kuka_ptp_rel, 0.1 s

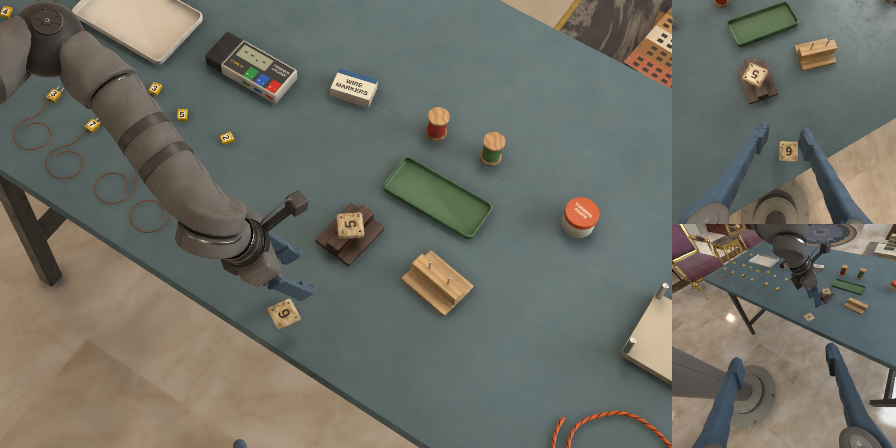R joints 11 51 14 140 -116 109 -57, 365 -210 267, 25 70 -67, 96 -29 6, 124. L joints 86 24 -102 98 -147 84 55, 613 56 86, 45 -1 -89, -4 -100 -1, 47. Camera 366 -640 1575, 20 44 -88, 92 -39 1

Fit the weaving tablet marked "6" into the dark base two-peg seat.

L: PTP_REL {A1 -1.09, A2 -0.68, A3 -0.40, A4 -0.24, A5 -1.44, A6 0.40, A7 2.05}
